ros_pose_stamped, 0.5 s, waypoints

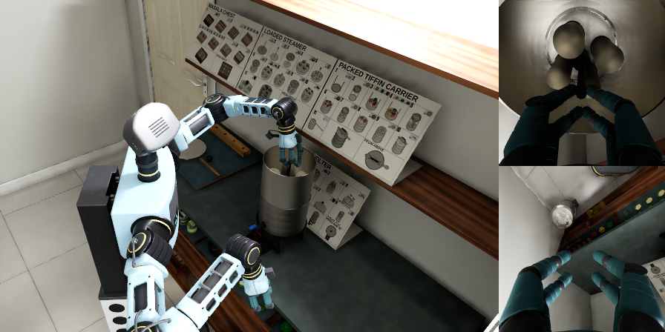R 383 -311 333, 29 0 -96, 1 100 0, 30, tips 19 -23 131, 19 23 131, -19 23 131, -19 -23 131. L 548 206 413, 25 -16 -96, 56 83 0, 9, tips 19 11 131, 19 -13 131, -19 -4 131, -19 7 131. Base. Camera 246 -943 1317, 9 78 -62, 100 -8 5
right_pose: {position: {x: 0.3829, y: -0.3106, z: 0.3328}, orientation: {x: 0.003, y: 0.989, z: -0.001, w: 0.149}}
right_gripper: {position: 0.0302}
right_thumb: {thumb_x: 0.0187, thumb_y: -0.0230, thumb_z: 0.1309}
right_index: {index_x: 0.0186, index_y: 0.0234, index_z: 0.1312}
right_middle: {middle_x: -0.0186, middle_y: 0.0229, middle_z: 0.1311}
right_ring: {ring_x: -0.0186, ring_y: -0.0233, ring_z: 0.1311}
left_pose: {position: {x: 0.5484, y: 0.2064, z: 0.4126}, orientation: {x: 0.290, y: 0.945, z: -0.043, w: 0.143}}
left_gripper: {position: 0.0087}
left_thumb: {thumb_x: 0.0187, thumb_y: 0.0115, thumb_z: 0.1308}
left_index: {index_x: 0.0186, index_y: -0.0134, index_z: 0.1311}
left_middle: {middle_x: -0.0186, middle_y: -0.0044, middle_z: 0.1307}
left_ring: {ring_x: -0.0186, ring_y: 0.0069, ring_z: 0.1306}
base: {forward: 0.0000, left: 0.0000, turn_left: 0.000}

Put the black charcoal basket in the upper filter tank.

right_pose: {position: {x: 0.3826, y: -0.3109, z: 0.3328}, orientation: {x: 0.003, y: 0.989, z: -0.002, w: 0.149}}
right_gripper: {position: 0.0301}
right_thumb: {thumb_x: 0.0182, thumb_y: -0.0236, thumb_z: 0.1308}
right_index: {index_x: 0.0186, index_y: 0.0240, index_z: 0.1310}
right_middle: {middle_x: -0.0186, middle_y: 0.0228, middle_z: 0.1311}
right_ring: {ring_x: -0.0186, ring_y: -0.0234, ring_z: 0.1312}
left_pose: {position: {x: 0.5485, y: 0.2058, z: 0.3969}, orientation: {x: 0.290, y: 0.945, z: -0.043, w: 0.143}}
left_gripper: {position: 0.0000}
left_thumb: {thumb_x: 0.0186, thumb_y: 0.0034, thumb_z: 0.1278}
left_index: {index_x: 0.0206, index_y: 0.0006, index_z: 0.1251}
left_middle: {middle_x: -0.0186, middle_y: 0.0070, middle_z: 0.1249}
left_ring: {ring_x: -0.0186, ring_y: -0.0045, ring_z: 0.1252}
